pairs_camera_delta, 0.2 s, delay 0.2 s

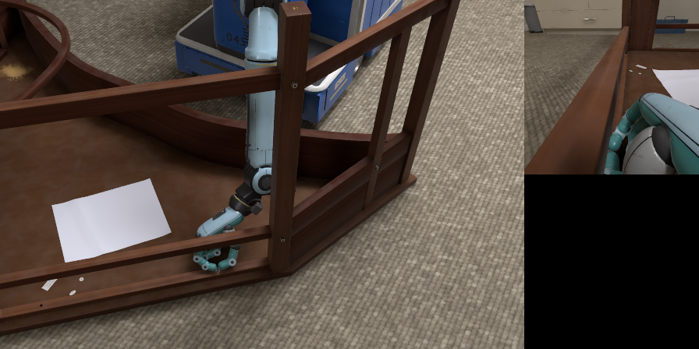R -113 240 1493, 4 98 22, -99 6 -9, 0, tips 20 43 128, 22 65 130, 8 53 75, -12 51 67, -26 50 61. Camera 1287, 2 -69 -72

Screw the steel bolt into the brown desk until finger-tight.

position x=+0 y=+1 z=-1 rotation rx=+0.2 ry=-4.5 rz=-4.7 thumb thumb_x=+0 thumb_y=-1 thumb_z=+0 index index_x=+0 index_y=+2 index_z=+0 middle middle_x=+0 middle_y=+0 middle_z=+0 ring ring_x=+0 ring_y=+0 ring_z=+0 little little_x=+1 little_y=-1 little_z=+1
